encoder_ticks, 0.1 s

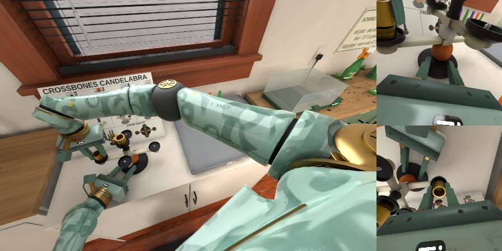R joints 92 -8 -92 50 -127 100 43, 557 63 110, 1 1 -100, 26 97 1, 28. L joints 18 20 -38 98 64 -29 149, 500 0 27, 57 -77 -30, -80 -60 0, 41. Torso joints 278. Base. Head -37 48. Camera 153 -46 552, 54 -40 -74, -60 -80 0
3090,1957,999,2622,605,3189,2535,28,2256,2271,1618,3165,2775,1722,3748,41,278,0,0,2048,1632,2591

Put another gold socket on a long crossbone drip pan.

3076,1956,1030,2613,570,3208,2823,19,2257,2265,1618,3154,2765,1711,3754,40,278,0,0,2048,1632,2592
